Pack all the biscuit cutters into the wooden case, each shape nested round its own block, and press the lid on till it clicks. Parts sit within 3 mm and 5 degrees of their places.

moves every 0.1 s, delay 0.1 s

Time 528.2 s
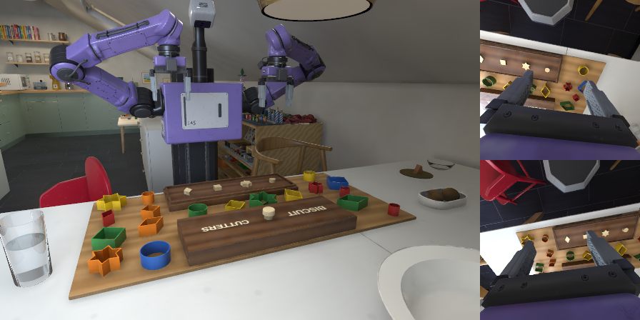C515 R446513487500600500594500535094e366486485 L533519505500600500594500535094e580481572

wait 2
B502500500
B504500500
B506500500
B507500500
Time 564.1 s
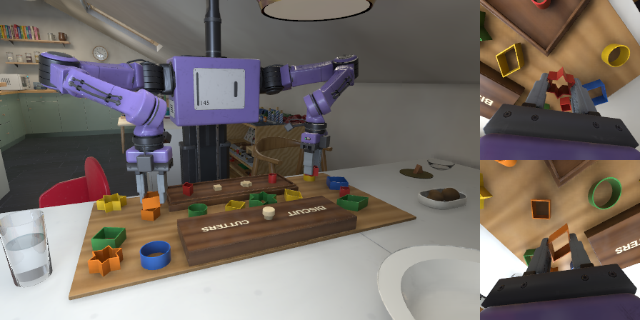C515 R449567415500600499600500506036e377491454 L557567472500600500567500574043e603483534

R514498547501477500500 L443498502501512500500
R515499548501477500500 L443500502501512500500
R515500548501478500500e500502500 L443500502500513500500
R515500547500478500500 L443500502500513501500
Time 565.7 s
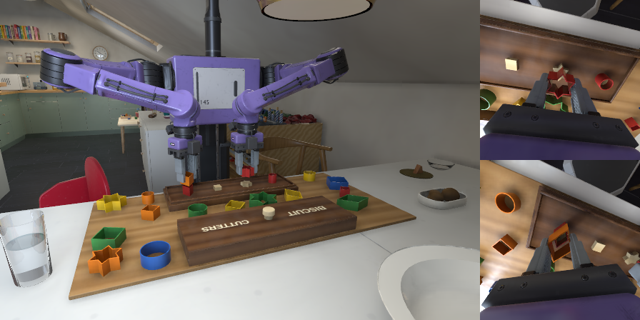C515 R461570455499600500562500579036e381490452 L507570472500600500593500536043e579483501

R500503500
R501507501
R501513501
R501518501
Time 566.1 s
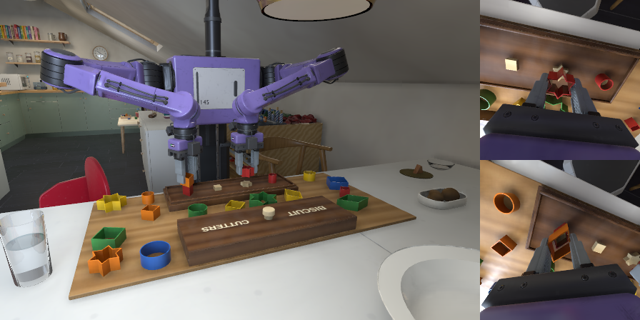C515 R461572455499600500562500579036e382491451 L507570472500600500593500536043e579483501

R500520500
R500519500
R500513500
R500507501500500499510
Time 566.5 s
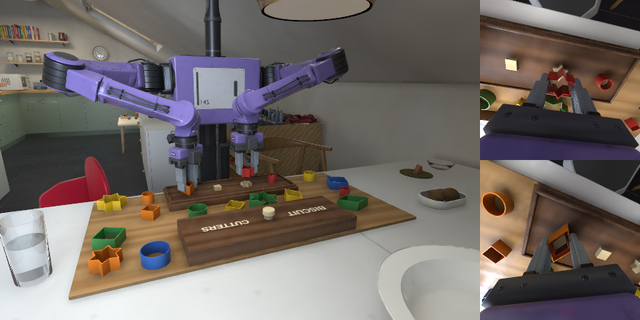C515 R461578455499600500562500579036e384493450 L507570472500600500593500536043e579483501

R500502500
R500497500
R500485500e497497503
R497472500499502500500e491492507
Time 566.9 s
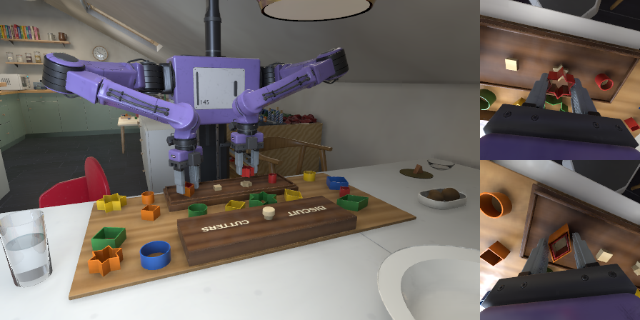C515 R461578455500600500562500579046e383493451 L507570472500600500593500536043e579483501

R482466497499508500500e472492520
R463468494500515500504e457495535
R446480491500520500500e446505550
R438492490501522500500e444515560
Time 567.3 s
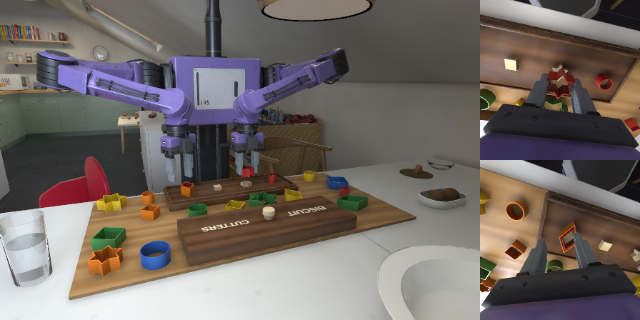C515 R452567453501600500572500569050e370491460 L507570472500600500593500536043e579483501

R440507490501523501500
R448518492501523501500
R464526495500523501500
R480528497500522501500 L501500500
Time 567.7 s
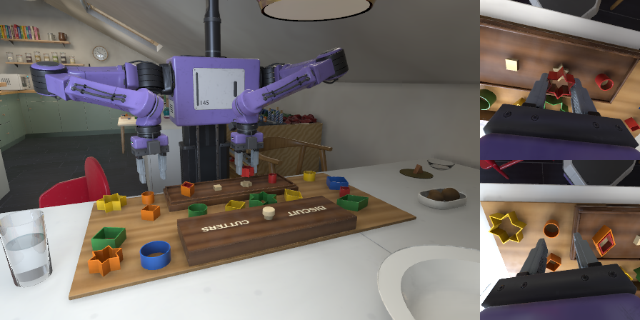C515 R434571450501600500588499548050e357498478 L507570472500600500593500536043e579483501

R492520499500515501500
R497510499500508501500
R499503500
hold
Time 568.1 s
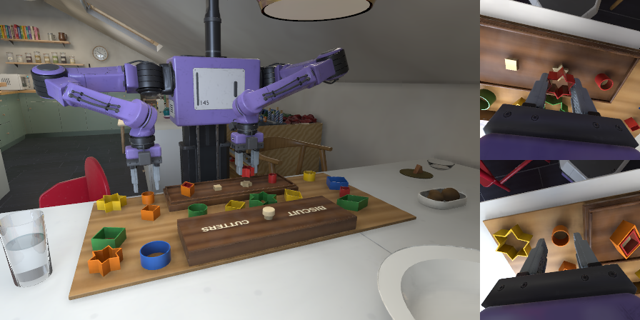C515 R432576450500600500593500536050e356499479 L507570472500600500593500536043e579483501

hold
hold
R501509500 L499503500500501500500
R501517500500500500497 L499507500
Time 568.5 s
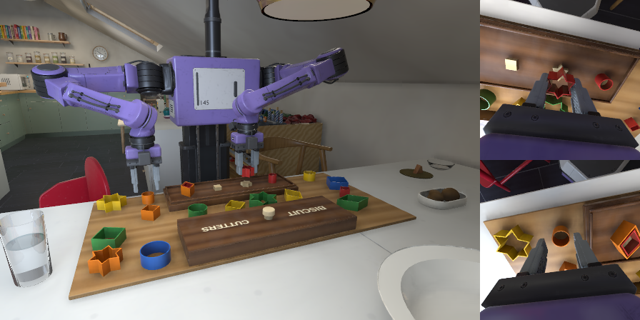C515 R432576450500600500594500535050e356499479 L507570472500600500593500536043e579483501

R501521500 L499514500
R500518500500500500497 L500519500
R500512499 L500520500
R500506500499500500497 L500519500
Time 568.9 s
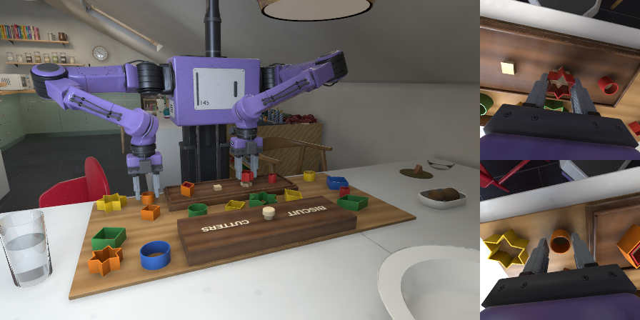C515 R432583449500600500594500535044e358498475 L507576472500600500594500535043e578486500

R500503500 L500513500
R500501500500500500497 L500507500500500500511
R500499500
R500496500500500500497 L500498500
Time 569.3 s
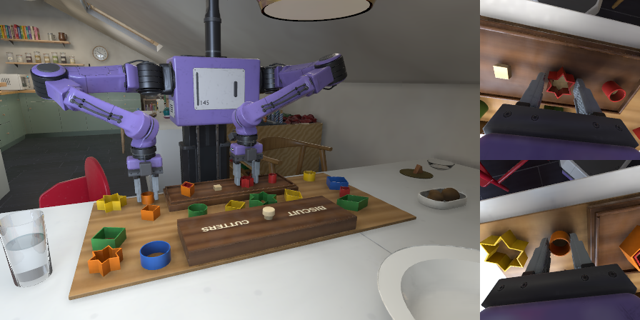C515 R432584449500600500594500535038e358498475 L507579472500600500594500535054e578488499

R500484500 L500488501
R502470501500500500497 L502477500500499500500
R511457504 L512469499500495500500e514487513
R524453508 L524467497500491500500
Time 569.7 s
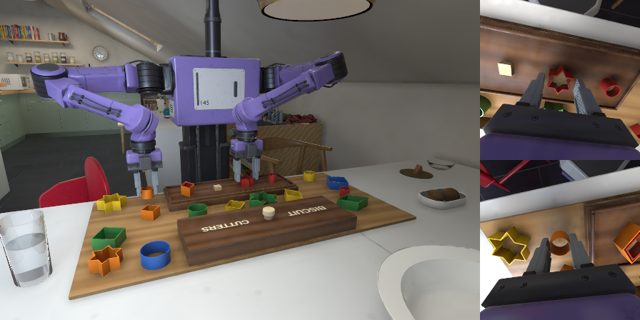C515 R433576450500600500594500535036e357498477 L508573472500600500593500537054e579485501

R541463513 L539475495500487500500
R555478517e537481448 L549486493500485500497
R564491518 L556495492500484500500
R567497520 L557499492500484500497
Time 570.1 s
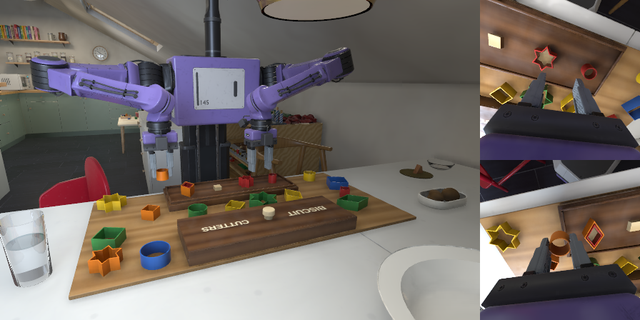C515 R449566455499600500594501535036e368492463 L523566470500600500586500551051e590482511

R568500521 L558500492500485500500
R569500522 L558500492500485500497
R569501522 L558500493500484500500
R569500522e576504470 L558500492500484499497
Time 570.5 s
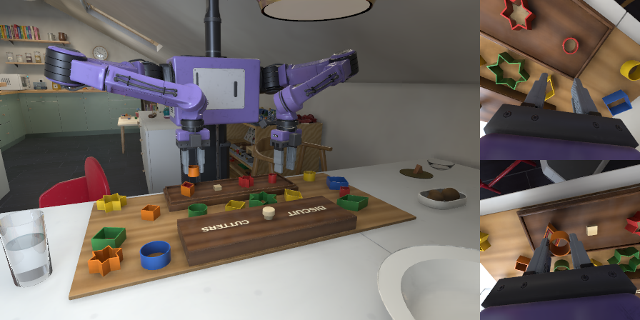C515 R471566462499600500594501535036e393488446 L542566468499600500575501566045e598482524

R569501522e575508478 L557500492500484499500
R569501522e573509485 L557500492500484499500
R569501521e575509493 L557500493500484500500
R569500521 L558500493500484500500
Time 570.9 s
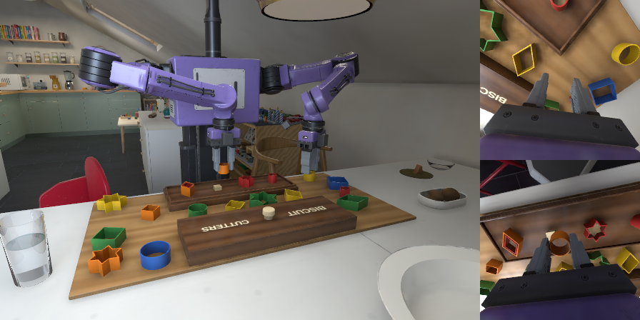C515 R494566469499600500594501535036e419490440 L562566465500600500561500579042e603484533

R569500522 L558502493501485500500
R568500521 L555505492500485499500
R565502520 L547513493500484499500
R559504518 L536521495500484499500
